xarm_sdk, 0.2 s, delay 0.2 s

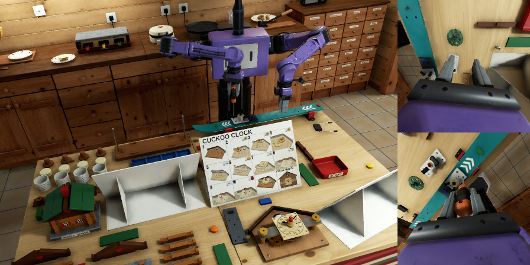R 365 -81 229, 1 -2 -100, -46 -89 2, 33. L 526 140 210, -1 0 -100, 100 0 -1, 42. Base. Camera 1932 -328 1078, -82 2 -57, 7 100 -6
right.set_servo_cartesian([364.6, -80.5, 229.4, 179.0, -1.2, -27.1])
right.set_gripper_position(297)
left.set_servo_cartesian([525.8, 139.5, 210.2, -179.7, 0.0, 89.8])
left.set_gripper_position(382)
base.move(0.0, 0.0, 0.0)

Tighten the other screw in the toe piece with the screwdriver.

right.set_servo_cartesian([366.6, -79.3, 229.5, 178.8, -1.4, -92.1])
right.set_gripper_position(4)
left.set_servo_cartesian([526.0, 139.4, 210.1, -179.6, 0.0, 89.8])
